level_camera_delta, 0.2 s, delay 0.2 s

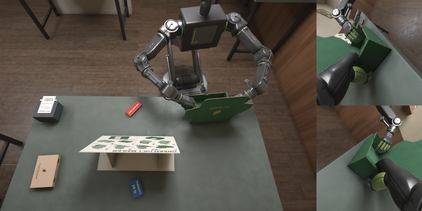R 195 954 466, 16 95 -28, 98 -13 12, 3, tips 14 41 122, 17 58 124, 4 59 124, -12 61 121, -28 61 109. L 452 964 467, -11 91 -41, 99 12 2, 6, tips 16 -44 122, 21 -65 125, 4 -64 125, -13 -68 121, -27 -67 109. Base. Camera 1763, 1 89 46, 100 -1 0

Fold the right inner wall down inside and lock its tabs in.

R501510501490500498497t505524489i503486494m500492496r500498499l501496499 L500500500500500500494t502492498i500502500m500503499r500500500l500500500 B500500500
